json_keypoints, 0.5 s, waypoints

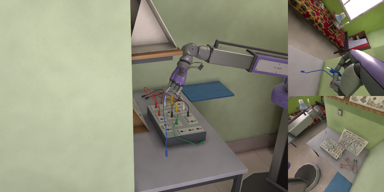R 780 -246 1187, 23 -26 -94, 72 69 -1, 0, tips 17 37 104, 20 56 103, 7 32 70, -8 29 65, -17 31 57. Base. Camera 1744 798 1928, -53 -71 -47, -80 60 0
{"arm": {"points": [751.8, -215.1, 1299.5, 772.3, -253.1, 1187.1, 786.8, -239.3, 1186.9], "thumb": [17.4, 37.2, 104.3], "index": [19.8, 56.0, 103.1], "middle": [6.8, 32.4, 69.9], "ring": [-7.7, 28.8, 64.8], "little": [-16.6, 31.0, 56.8]}, "base": [0.0, 0.0, 0.000]}

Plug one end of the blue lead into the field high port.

{"arm": {"points": [703.0, -322.0, 1257.3, 742.6, -374.8, 1156.7, 756.4, -360.4, 1156.5], "thumb": [20.1, 55.1, 91.5], "index": [22.5, 39.7, 91.1], "middle": [6.8, 32.3, 70.6], "ring": [-8.1, 29.6, 63.3], "little": [-16.2, 30.8, 58.2]}, "base": [-0.3, -0.1, 0.000]}
